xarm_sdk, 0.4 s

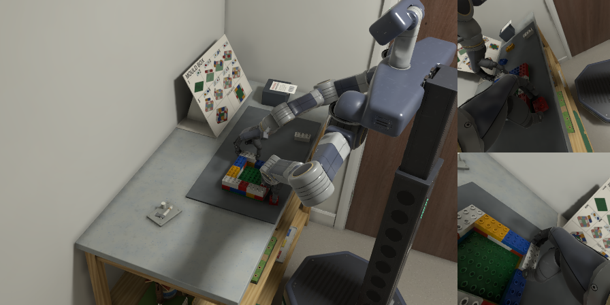R 473 113 60, 0 2 -100, 98 17 0, 58, tips 15 10 124, 24 82 125, 6 82 125, -10 43 56, -22 42 51. L 281 236 49, 0 1 -100, -44 90 0, 39, tips 15 -20 124, 23 -74 126, 6 -74 125, -10 -40 66, -21 -39 59. Base. Camera -300 1441 1269, 43 -66 -62, -83 -56 3
right.set_servo_cartesian([473.3, 112.8, 59.7, -180.0, -1.1, 100.0])
right.set_gripper_position(510)
right.move_thumb(14.6, 9.5, 124.5)
right.move_index(23.5, 82.0, 125.3)
right.move_middle(6.4, 82.3, 125.0)
right.move_ring(-10.4, 43.1, 55.8)
right.move_little(-22.0, 41.6, 51.3)
left.set_servo_cartesian([280.8, 235.9, 49.1, 179.8, 0.3, -153.7])
left.set_gripper_position(345)
left.move_thumb(15.1, -19.9, 124.4)
left.move_index(23.4, -73.6, 125.6)
left.move_middle(6.2, -74.0, 125.3)
left.move_ring(-9.7, -40.2, 65.7)
left.move_little(-21.5, -38.7, 59.3)
base.move(0.0, 0.0, 0.0)

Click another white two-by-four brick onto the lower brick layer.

right.set_servo_cartesian([469.7, 112.3, 58.6, -180.0, -1.1, 100.0])
right.set_gripper_position(381)
right.move_thumb(16.9, 40.6, 119.0)
right.move_index(22.8, 64.4, 122.3)
right.move_middle(5.5, 66.7, 121.3)
right.move_ring(-10.2, 42.6, 55.9)
right.move_little(-21.3, 40.7, 52.1)
left.set_servo_cartesian([280.8, 235.8, 49.1, 179.7, 0.3, -153.7])
left.set_gripper_position(341)
left.move_thumb(14.9, -20.2, 124.9)
left.move_ring(-9.7, -40.2, 65.5)
left.move_little(-21.3, -38.6, 59.2)
